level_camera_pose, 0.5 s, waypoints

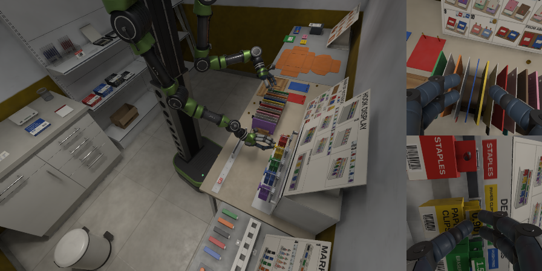R 273 843 587, 87 -7 -49, -5 -100 4, 5, tips 0 -10 144, 12 13 147, -12 13 148. L 369 781 1017, 60 77 -24, -37 0 -93, 36, tips 0 27 145, 12 -26 147, -12 -26 147. Base. Camera 996, -9 77 63, 99 12 0
R568711397587493451495400504005t500500500i500500500m500500500 L592695504560577476463500407036t500500500i500500500m500500500 B500500500

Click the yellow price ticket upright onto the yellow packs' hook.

R572710395587494451495400504000t500527484i500477488m500476487 L592695504560576476463500407036
